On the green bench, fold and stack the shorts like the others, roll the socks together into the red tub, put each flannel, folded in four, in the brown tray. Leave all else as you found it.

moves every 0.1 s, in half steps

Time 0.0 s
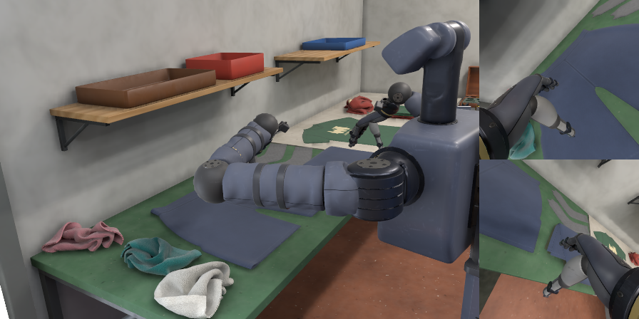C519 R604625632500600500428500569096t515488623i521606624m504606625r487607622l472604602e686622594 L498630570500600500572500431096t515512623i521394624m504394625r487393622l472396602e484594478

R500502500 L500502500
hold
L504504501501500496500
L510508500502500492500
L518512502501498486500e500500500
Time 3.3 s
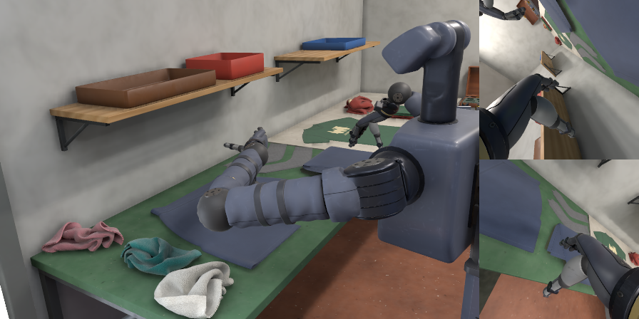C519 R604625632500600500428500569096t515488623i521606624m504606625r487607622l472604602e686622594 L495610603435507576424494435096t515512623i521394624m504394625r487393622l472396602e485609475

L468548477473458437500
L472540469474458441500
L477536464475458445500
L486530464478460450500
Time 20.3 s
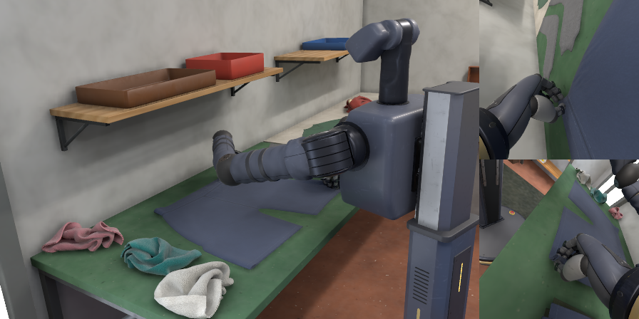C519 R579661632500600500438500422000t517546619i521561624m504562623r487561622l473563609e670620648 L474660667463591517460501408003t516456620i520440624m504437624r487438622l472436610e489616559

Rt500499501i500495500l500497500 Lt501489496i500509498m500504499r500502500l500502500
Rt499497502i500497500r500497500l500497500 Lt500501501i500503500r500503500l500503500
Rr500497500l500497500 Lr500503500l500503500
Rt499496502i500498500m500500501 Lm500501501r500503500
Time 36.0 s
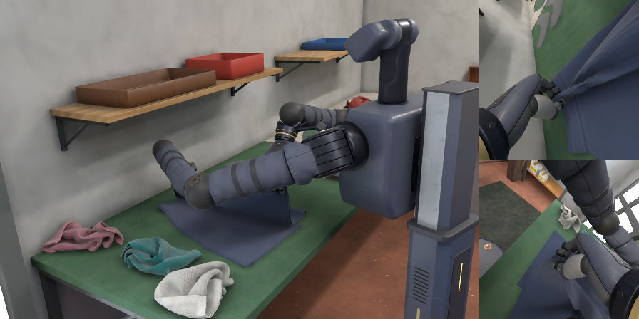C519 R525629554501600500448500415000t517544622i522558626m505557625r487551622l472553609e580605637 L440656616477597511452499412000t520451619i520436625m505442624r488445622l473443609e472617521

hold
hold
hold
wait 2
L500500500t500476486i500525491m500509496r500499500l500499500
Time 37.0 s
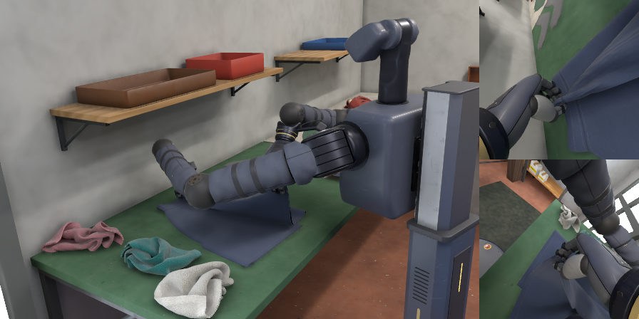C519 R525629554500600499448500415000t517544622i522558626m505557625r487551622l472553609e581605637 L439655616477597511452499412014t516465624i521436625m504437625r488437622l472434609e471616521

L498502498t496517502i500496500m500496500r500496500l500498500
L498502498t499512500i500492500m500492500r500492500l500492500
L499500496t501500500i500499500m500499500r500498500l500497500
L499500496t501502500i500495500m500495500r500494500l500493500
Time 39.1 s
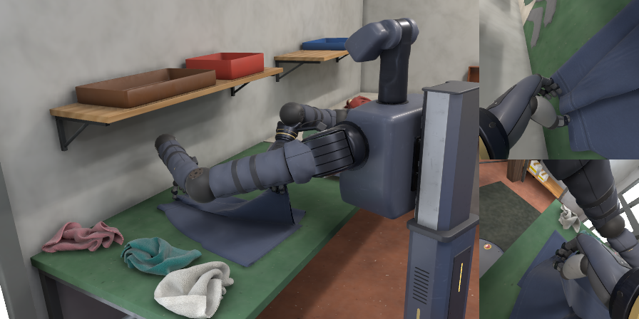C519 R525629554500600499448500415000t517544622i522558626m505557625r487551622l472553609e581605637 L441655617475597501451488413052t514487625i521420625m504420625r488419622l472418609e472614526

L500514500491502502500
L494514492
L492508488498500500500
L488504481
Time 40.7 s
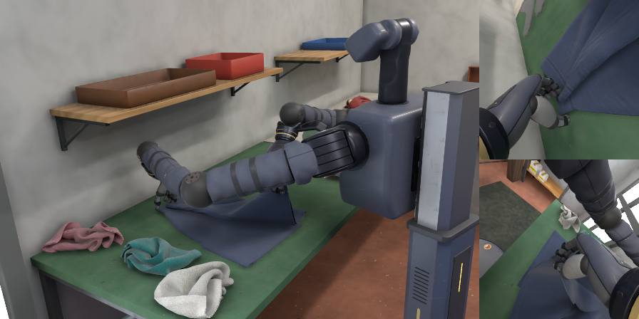C519 R525629554500600499448500415000t517544622i522558626m505557625r487551622l472553609e581605637 L428657598475597497451484414052t514487625i520420625m504420625r488419622l472418609e470613516

L483498476
L485500476
L487500477
L486498479
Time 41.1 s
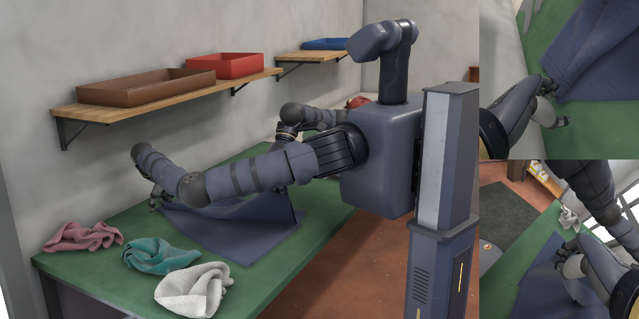C519 R525629554500600499448500415000t517544622i522558626m505557625r487551622l472553609e581605637 L425657593474597497451484414052t514487625i521420625m504420625r488419622l472418609e469612513

L488496481
L487496483
L487496483i500499500
L487496483
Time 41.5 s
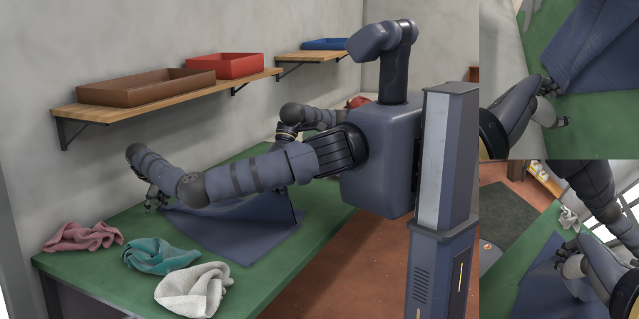C519 R525629554500600499448500415000t517544622i522558626m505557625r487551622l472553609e581605637 L422655589475597497451484414052t514487625i521420625m504420625r488419622l472418609e469612511

L491496484
L496498491
hold
hold
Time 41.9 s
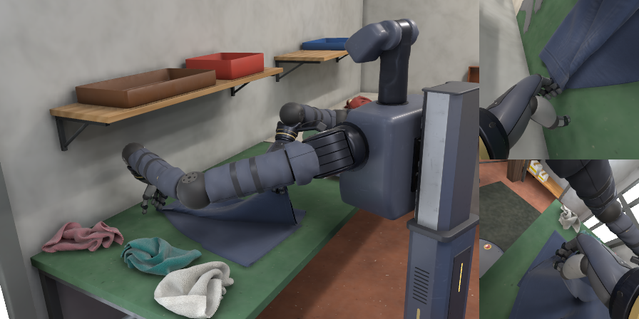C519 R525629554500600499448500415000t517544622i522558626m505557625r487551622l472553609e581605637 L421655587474597497451484414053t514487625i521419625m504420625r488419622l472418609e469611510

L501482488t501501500i500499500m500499500r500499500l500498500
L501462476t501502500i500498500m500498500r500497500l500497500
L503452468m500498500
R500502498502500500500 L509454469m500498500
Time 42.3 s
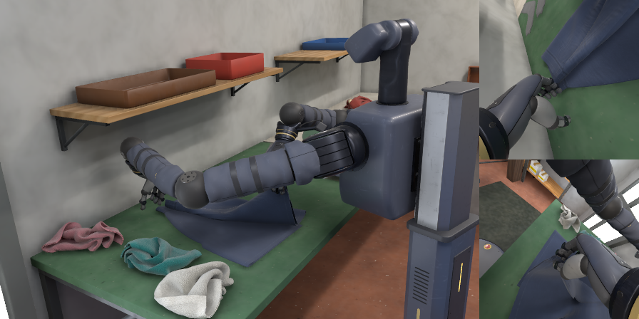C519 R525629554500600499448500415000t517544622i522558626m505557625r487551622l472553609e581605637 L421648582474597497451484414055t515488625i521418625m504418625r487417622l472415609e468609506

R500502500 L512458472503492497500t500501500
L518460475504482493500
L524460475504476491500
L528460474504472491500
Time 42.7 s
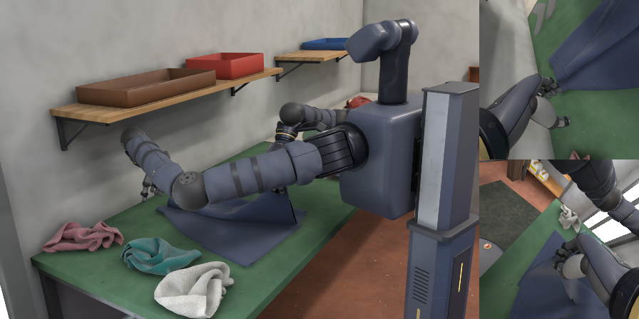C519 R525629554500600500448500415000t517544622i522558626m505557625r487551622l472553609e580605637 L425639577479598497460488409057t515489625i521418625m504417625r487417622l472415609e468606497

L533460471505470489500e506478446
L536460469505470487500e508474444
L538464469505472489500e510474445
L538470469505472489500
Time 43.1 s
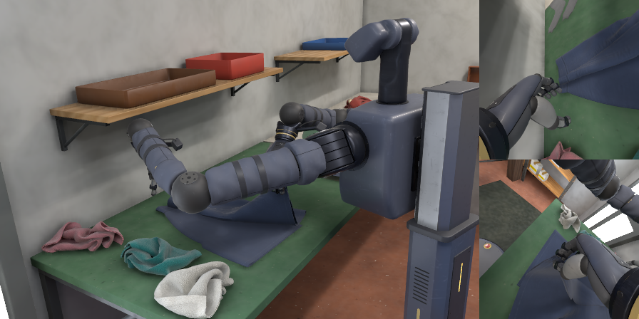C519 R525629554500600500448500415000t517544622i522558626m505557625r487551622l472553609e580605637 L432631571486599496478493403057t515489625i521418625m504417625r487417622l472415609e470602484

L540474470505472489500
L540478470505474489500
L537484471504478491500
L537490473504478491500
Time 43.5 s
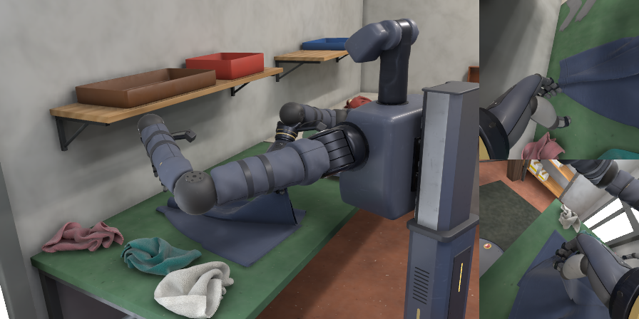C519 R525629554500600500448500415000t517544622i522558626m505557625r487551622l472553609e580605637 L441625564495600498499498400057t515489625i521418625m504417625r487417622l472415609e474597473

L534494475504480493500
L532496476504482493500
L521498486
hold
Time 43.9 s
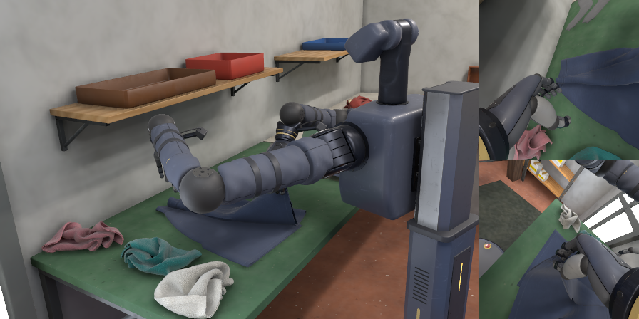C519 R525629554500600500448500415000t517544622i522558626m505557625r487551622l472553609e580605637 L447623560500600500511500401057t515489625i521418625m504417625r487417622l472415609e479592464

L500504500
hold
hold
hold
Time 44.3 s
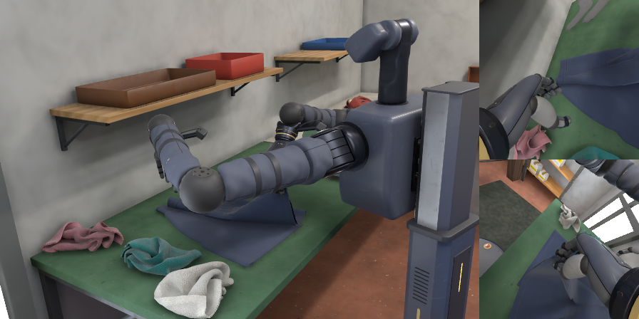C519 R525629554500600500448500415000t517544622i522558626m505557625r487551622l472553609e580605637 L448624560500600500511500401057t515489625i521418625m504417625r487417622l472415609e479592464

hold
R502502502 L500502500500498500500 B500500502
L499502496 B500500504
R502502502 L500502490 B500500507
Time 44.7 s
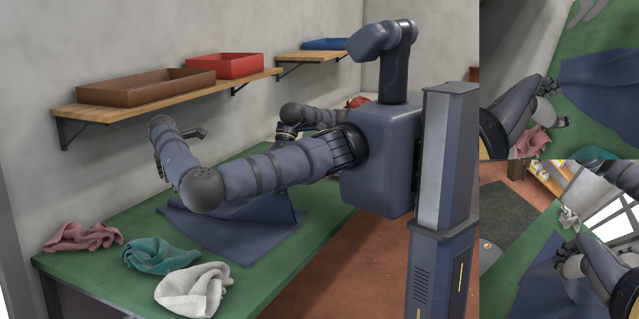C519 R525629554500600500448500415000t517544622i522558626m505557625r487551622l472553609e580605637 L447624559500600500512500401057t515489625i521418625m504417625r487417622l472415609e479592463

R501502504500502500500 L499502487500498500500 B500500509
R503500507 L499502487 B500500511
R504500509500504500500 L498502489500498500500 B500500513
R504502511500504500500 L500502492 B500500515
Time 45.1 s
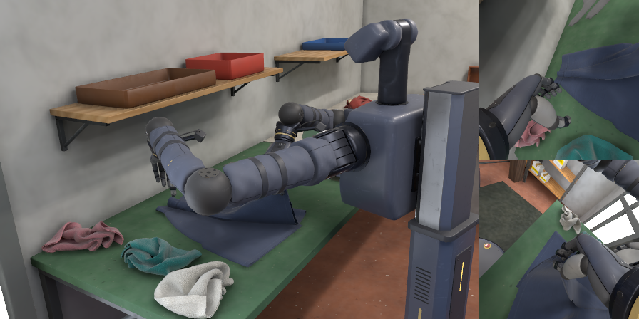C519 R524629553500600500449500414000t517544622i522558626m505557625r487551622l472553609e578605637 L446624552500600500516500401057t515489625i521418625m504417625r487417622l472415609e483591458

R505502513500504500500 L500502492500498500500 B500500516
R505502515500506500500 L498502489 B500500518
R506502518500506500500 L498502489500498500500 B500500520
R506502518500506500500 L500502492 B500500521
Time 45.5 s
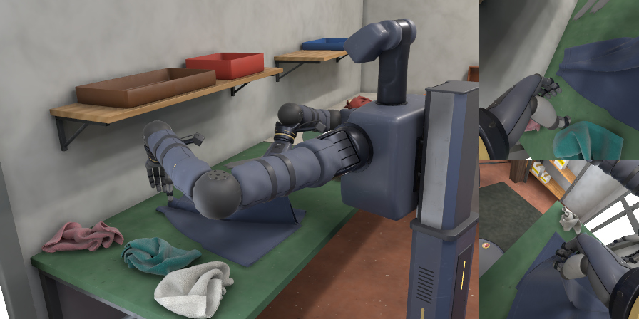C519 R524629552500600500450500413000t517544622i522558626m505557625r487551622l472553609e575605638 L445624541500600500523500403057t515489625i521418625m504417625r487417622l472415609e488590450

R508502520500508500500 L501502494 B500500521
R507502524500508498500 L501502494 B500500522
R507502524500508498500 L501502494500498500500 B500500523
R507502524500508500500 L501502494 B500500524
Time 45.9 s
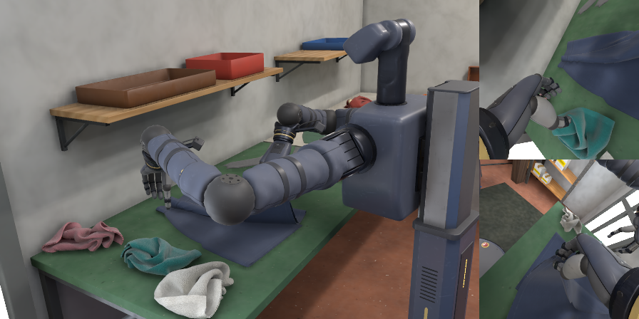C519 R524629551501600500451500413000t517544622i522558626m505557625r487551622l472553609e571605639 L445624529500600500530500405057t515489625i521418625m504417625r487417622l472415609e494589441

R509502525500510500500 B500500525
R509502525500510500500 L500502498 B500500525
R508502526502510500500 B500500524
R508502526500510500500 B500500524
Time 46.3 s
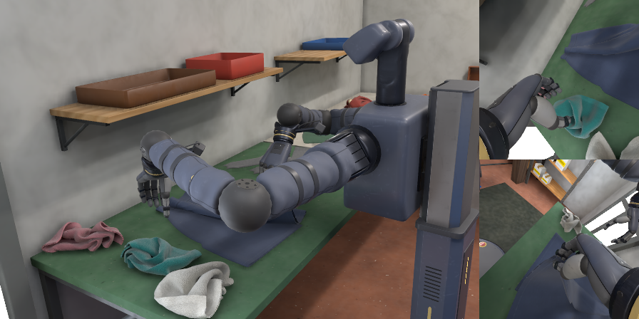C519 R524629551501600500451500413000t517544622i522558626m505557625r487551622l472553609e567606641 L445624517500600500537500407057t515489625i521418625m504417625r487417622l472415609e502588433

R508502526500508500500 B500500524
R508502526500508500500 L500502502 B500500523
R508502526500510500500 B500500522
R506502526500510500500 L501502504 B500500521
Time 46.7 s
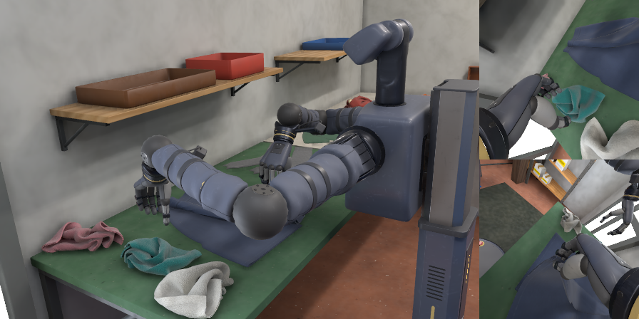C519 R524629551500600500451500413000t517544622i522558626m505557626r487551622l472553609e564606643 L446624506500600500544500410057t515489625i521418625m504417625r487417622l472415609e508588427

R507502524500508500500 L501502506 B500500520
R507502522500508500500 L501502506500502500500 B500500518
R507502522500508498500 L499502506 B500500517
R508502520500508498500 L498502508 B500500515
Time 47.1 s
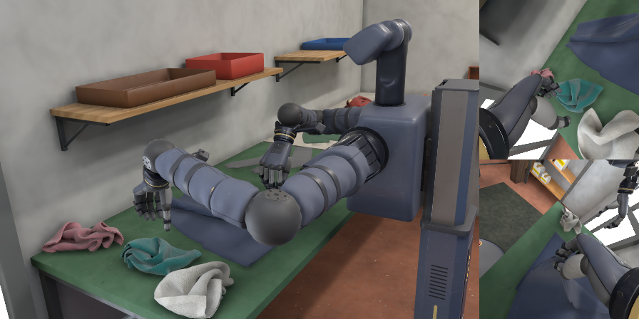C519 R524629551501600500450500413000t517544622i522558626m505557626r487551622l472553609e561606645 L448624499500600500548500412057t515489625i521418625m504417625r487417622l472415609e513589422

R506502518500506500500 L498502508 B500500513
R504502517500506500500 L500502508500502500500 B500500511
R505502515 L500502508 B500500510
R505502513502504500500 L498502510500502500500 B500500508
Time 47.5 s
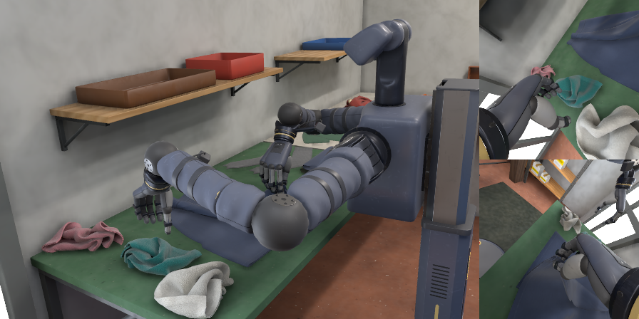C519 R524629552501600500450500414000t517544622i522558626m505557626r487551622l472553609e560606646 L449624495500600500550500414057t515489625i521418625m504417625r487417622l472415609e515590420

R504502509502504500500 L498502510500502500500 B500500505
R502502509500504500500 L497502512 B500500503
R502502509 L499500512500502500500
R503502507500502500500 L500500510
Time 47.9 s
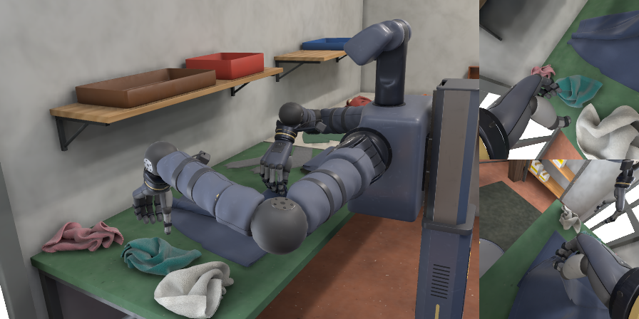C519 R525629553501600500448500414000t517544622i522558626m505557626r487551622l472553609e560606647 L448624496500600500550500413057t515489625i521418625m504417625r487417622l472415609e515592420

R501502504 L498502508500502500500
hold
R500502500
L502502502
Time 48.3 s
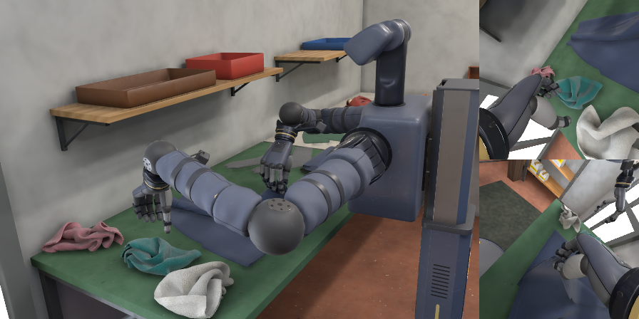C519 R525629554501600500448500415000t517544622i522558626m505557626r487551622l472553609e561606647 L448624497500600500549500413057t515489625i521418625m504417625r487417622l472415609e514593421

hold
hold
hold
R492504488
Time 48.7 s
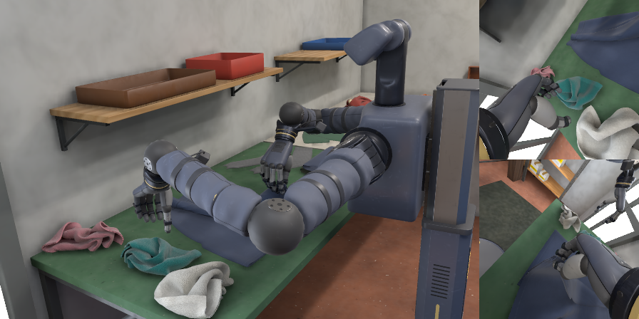C519 R525629554501600500448500415000t517544622i522558626m505557626r487551622l472553609e561606647 L448624497500600500549500413057t515489625i521418625m504417625r487417622l472415609e513593421

R483508476
R478512469
R478512469
R478514469
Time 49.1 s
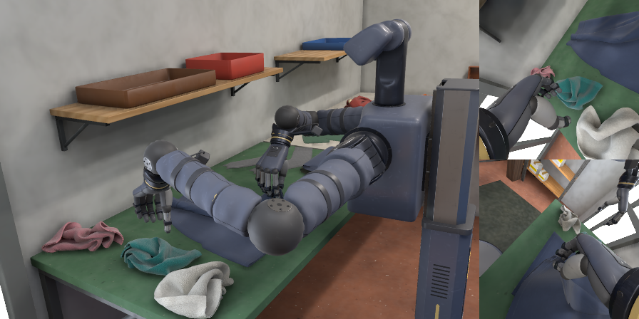C519 R520631548501600500448501415000t517544622i522558626m505557626r487551622l472553609e556607642 L448624497500600500549500413057t515489625i521418625m504417625r487417622l472415609e513593421

R477516466
R475518464
R473522463
R471526463
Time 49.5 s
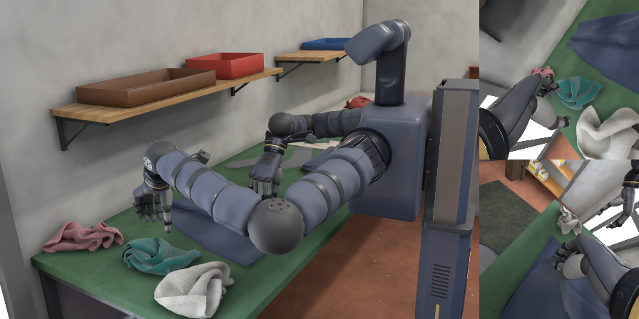C519 R515634541501600500448501415000t517544622i522558626m505557626r487551622l472553609e550608635 L448624497500600500549500413057t515489625i521418625m504417625r487417622l472415609e513593421

R471528463
R473532463
R473534463
R475536466
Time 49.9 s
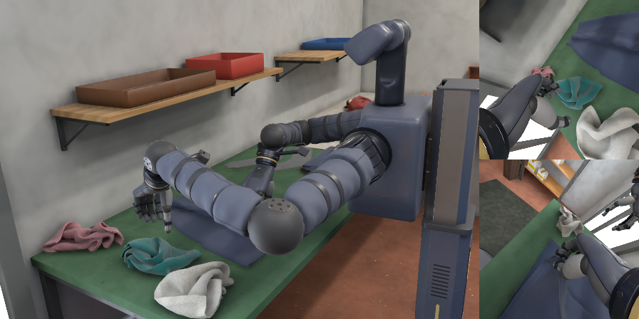C519 R509641533501600500448501415000t517544622i522558626m505557626r487551622l472553609e546611627 L448624497500600500549500413057t515489625i521418625m504417625r487417622l472415609e514593421

R476534468500500500500
R480534471504502499500
R481534473509504496500e477476466
R483534476512504494500e474460468
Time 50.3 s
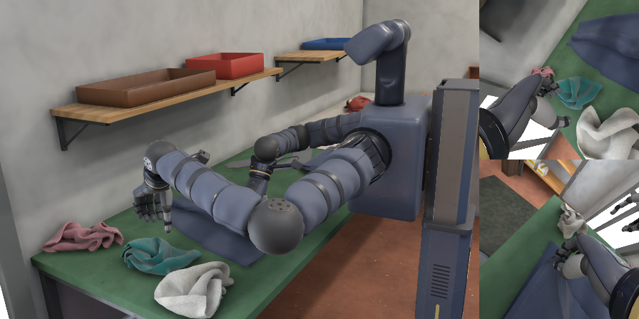C519 R505648526503600504447505415000t517544622i522558626m505557626r487551622l472553609e542612620 L448624497500600500549500413057t515489625i521418625m504417625r487417622l472415609e513593421

R484532478510502494500e479472467
R486532479509502496500
R487528483509502496500
R494518490
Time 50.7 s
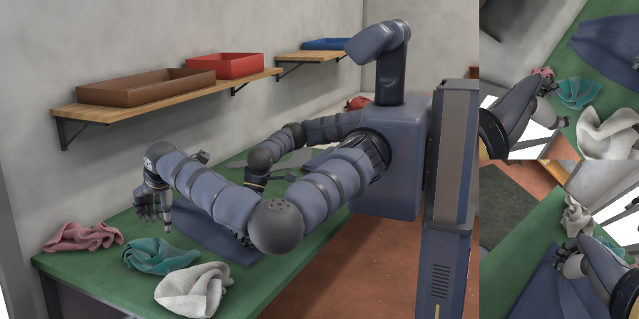C519 R502654522507599511446513417000t517544622i522558626m505557626r487551622l472553609e539609612 L448624497500600500549500413057t515489625i521418625m504417625r487417622l472415609e514593421

hold
hold
hold
R498500498t503532481i497477489m500489494r500502500l500501500
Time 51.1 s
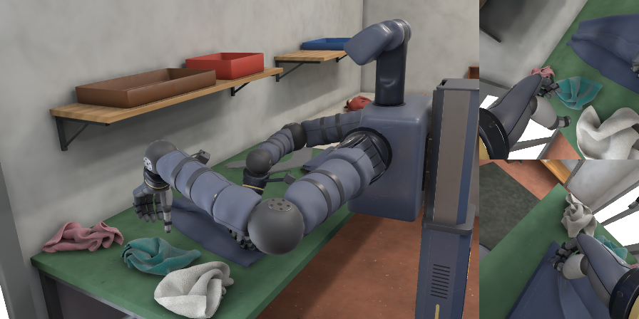C519 R502655522508599512446514417000t517544622i522558626m505557626r487551622l472553609e539609611 L448624497500600500549500413057t515489625i521418625m504417625r487417622l472415609e514593421

R497500495t501518492i498486495m499494497r500504500l500504500
R497500495t498491501i498504499m499507499r501511500l499513500
R497498497t497490502i498502500m499503500r500508500l500506500
R498498498t498480502i499511499m500511500r501510499l500511500
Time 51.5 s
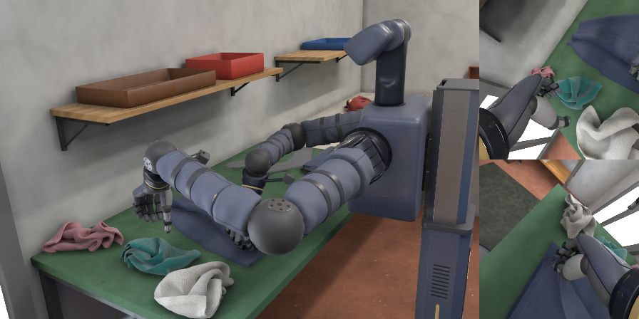C519 R501654521508599512446514417006t516539623i521560625m504561625r488559622l471562610e538609610 L448624497500600500549500413057t515489625i521418625m504417625r487417622l472415609e514593421

R499498496t499488502i500505500m500503501r500505500l501504500
R497498495t500487501i500510500m500510500r500510500l500511500
R497498495t500498500i500502500m500502500r500505500l501505500
R499500496t500492500i500509500m500510500r500511500l500511500
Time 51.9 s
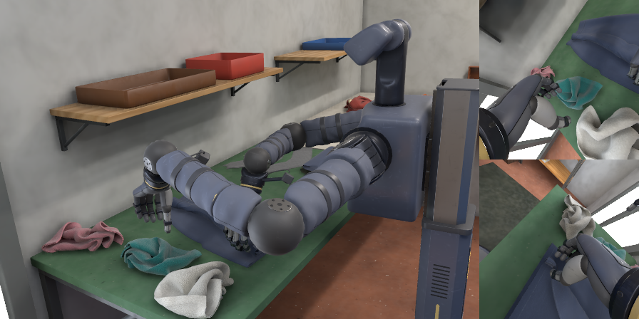C519 R500653520508599512446514417030t515524625i521569625m504569625r488568622l472571610e538608609 L448624497500600500549500413057t515489625i521418625m504417625r487417622l472415609e514593421

R499500496t500499500i500502500m500502500r500503500l500503500
R497500497t500493500i500508500m500507500r500508500l500507499
R497498497t500497500i500502500m500502500r500502500l500502499
R497498495t500494500i500506500m500506500r500506500l500506500
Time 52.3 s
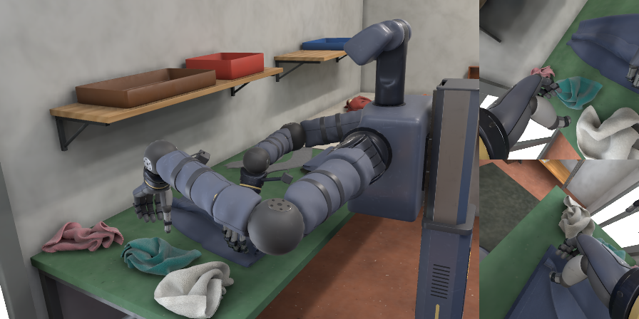C519 R500653519508599512446514417039t515520625i521575625m504574625r488575622l472577609e537608609 L448624497500600500549500413057t515489625i521418625m504417625r487417622l472415609e514593421

Rt500497500i500502500m500502500r500502500l500502500
R499500496t500495500i500504500m500504500r500505500l500504500
R498500498i500503500
R498500498
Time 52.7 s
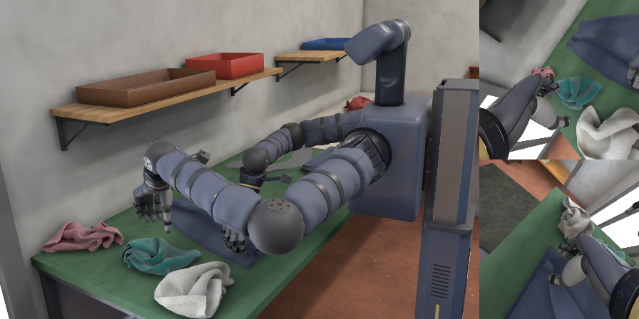C519 R499652518508599512446514417050t515514625i521579625m504579626r488580622l472582609e537608608 L448624497500600500549500413057t515489625i521418625m504417625r487417622l472415609e514593421

hold
hold
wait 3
R500504500
hold
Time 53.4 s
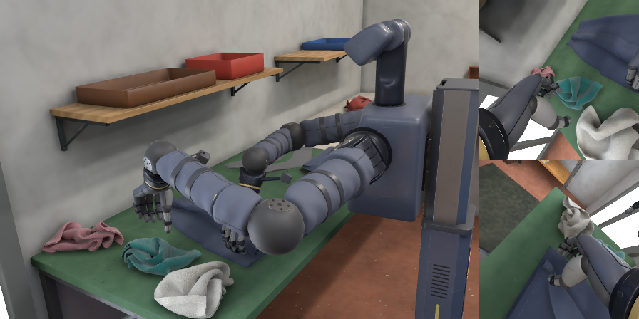C519 R499652518508599512446514417052t515513625i521580625m504580626r488581622l472582609e537608607 L448624497500600500549500413057t515489625i521418625m504417625r487417622l472415609e514593421

hold
hold
R502486502495508503500t500498500i500502500m500502500r500502500l501502500
R501468506492514506500t500497500i500503500m500504500r500504500l501504500e501472523
R498462510490516508500i500503500e502464529
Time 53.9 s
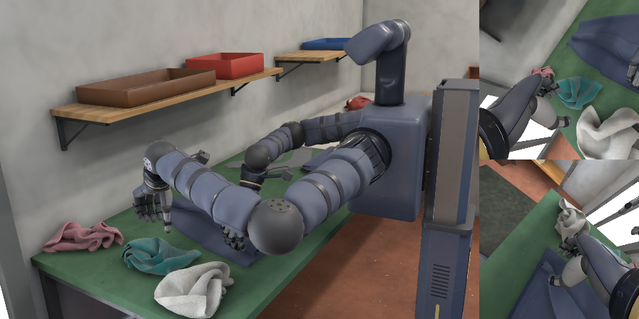C519 R499649518506599508441510420055t515512625i521582625m504582626r488583622l473585609e537606610 L448624497500600500549500413057t515489625i521418625m504417625r487417622l472415609e514593421

R498466510490518508500t500497500i500503500m500504500r500503500l500503500e502462527
R497472512490520508500t501497500i500503500r500502500l500501500e505474526
R497478514492520506500t501496500i500504500m500503500r500503500l500503500e505484522
R496482520495522505500t500496500m500503500r500503500l500501500e504484517
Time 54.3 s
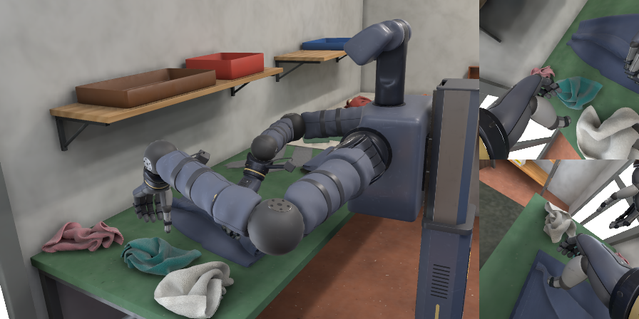C519 R498643521501600501430501428062t515508625i521586625m504586625r487586622l473588609e538601615 L448624497500600500549500413057t515489625i521418625m504417625r487417622l472415609e514593421

R496486528498526502500t500496500i500504500m500504500r500504500l500501500e504470519
R495488540500528500500t500497500l500503499e505468522
R493488550500528500500t500496500i500504500m500504500r500504500l500505499e511476531
R491490559500530500500r500503500
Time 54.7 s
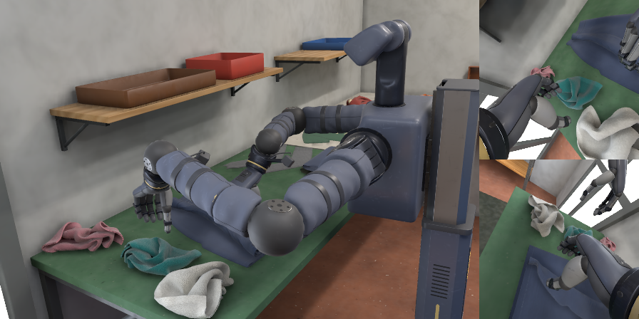C519 R497639528500600500417500444070t515504625i521590625m504590626r487590622l472592608e540597620 L448624497500600500549500413057t515489625i521418625m504417625r487417622l472415609e513593421

R491490568500532500500t500496500i500504500m500504500r500504500l500503499
R493492576500532500500t500496500i500503500m500504500r500504500l500503499
R490492580500532500500t500495500i500504500m500505500r500504500l500505498
R490496580502534498500i500504500r500504500
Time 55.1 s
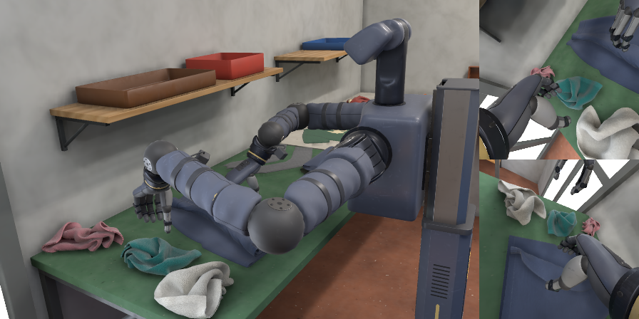C519 R495637544500600499406499465080t515499625i521594625m504595626r487595622l472595607e545596630 L448624497500600500549500413057t515489625i521418625m504417625r487417622l472415609e514592421

R490496580502534498500t500496500i500505500m500504500r500504500l500504498
R492498574500534500500
R493502568500534500500t500496500i500503500m500504500r500504500l499503498e522484531
R492506562502532500500e519488527
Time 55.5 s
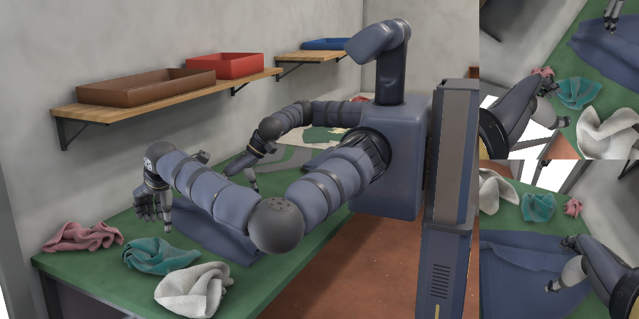C519 R493636560500600499401500490089t515494625i521599625m504599626r487599622l473597606e550595638 L448624497500600500549500413057t515489625i521418625m504417625r487417622l472415609e514592421

R491508557502532500500t500497500i500502500m500503500r500503500l499504498e515496518
R492514554500532500500e515500518 Le498498502
R495520552500530500500t500498500i500502500m500503500r500502500l500505498
R495522550502528500500
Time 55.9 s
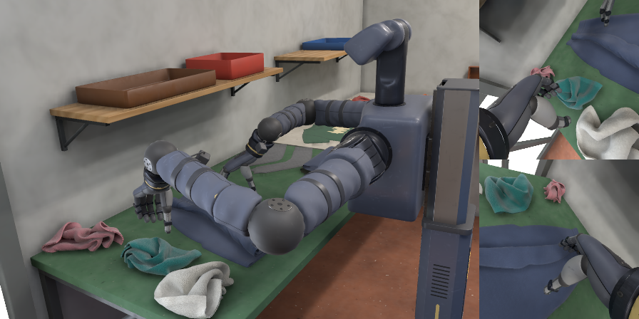C519 R491639572499600500401499513095t515492624i521602625m504602626r487602622l472600605e553596642 L448624497500600500549500413057t515489625i521418625m504417625r487417622l472415609e514593421

R493520548502526500500t500498500i500502500m500502500r500503500l500503498
R494524544500526500500
R493524539500524500500t500498499i500502499m501502499r500502500l500502499
R494526538500522500500l500501500
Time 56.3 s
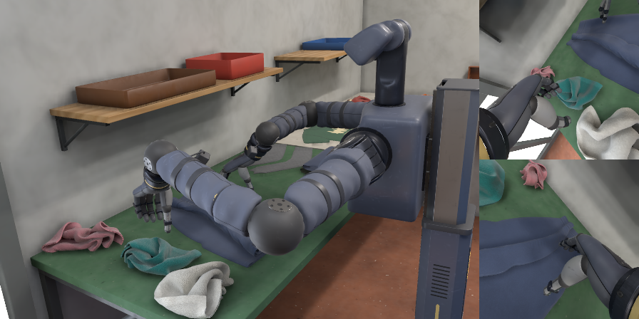C519 R490643582499600500405499532096t515490624i521602625m504604625r487605622l472603603e556598644 L448623497500600500549500413057t515489625i521418625m504417625r487417622l472415609e514593421

R494526536500522500500t500498500i500504499m500502500r500502500l500501500
R496526534502522500500
R497524532502520500500
R498516520500512502500l500501499
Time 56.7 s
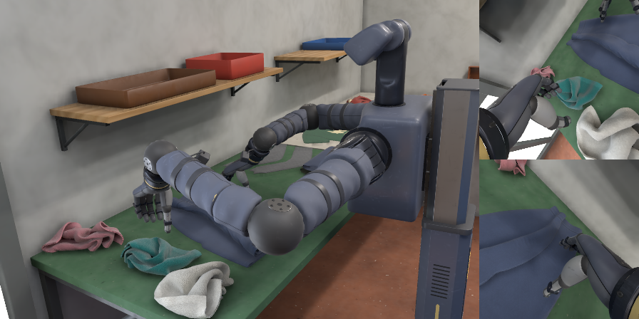C519 R489647588499600501411499545096t515488623i521605624m504606625r487607622l472603603e557601645 L448624497500600500549500413057t515489625i521418625m504417625r487417622l472415609e514593421

hold
hold
hold
hold
